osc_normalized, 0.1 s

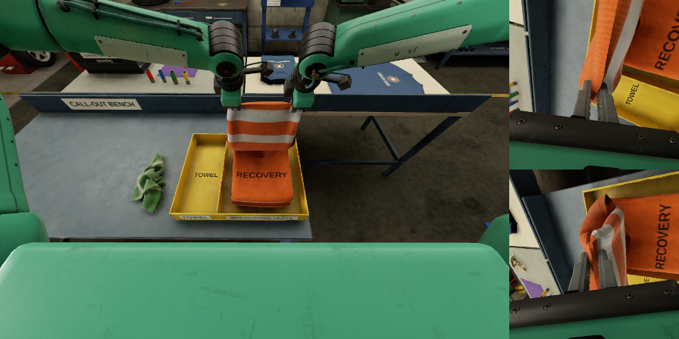R 598 -124 1158, 44 1 -90, -90 0 -44, 12. L 601 61 1160, 44 1 -90, -90 1 -44, 10. Base. Head 0 56. Camera 127 0 1496, 56 0 -83, 0 -100 0

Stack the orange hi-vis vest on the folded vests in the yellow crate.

[-0.042, -0.001, -0.033, 0.001, -0.014, 0.000, 0.87, -0.043, -0.001, -0.031, -0.001, -0.014, 0.000, 0.99, 0.000, 0.000, 0.000, 0.000, 0.000]
